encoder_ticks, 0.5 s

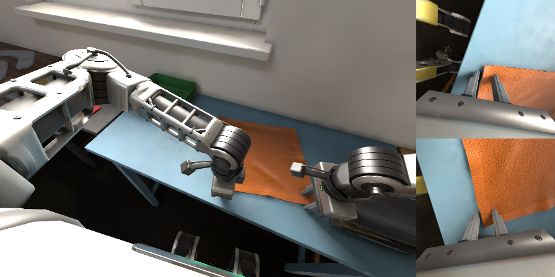R joints 90 59 -119 133 -115 68 -14, 309 -209 794, 8 1 -100, 99 7 8, 28. L joints 80 18 -106 120 68 -80 19, 295 22 794, 8 0 -100, 99 6 8, 28. Torso joints 365. Base. Head 14 52. Camera 113 19 1232, 60 15 -78, 25 -97 0
3075,2716,695,3563,737,2824,1889,28,2963,2257,842,3415,2821,1138,2269,28,365,0,0,2048,2209,2634

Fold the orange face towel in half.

3076,2712,699,3550,747,2821,1878,11,2961,2260,840,3407,2818,1144,2259,10,365,0,0,2048,2209,2634
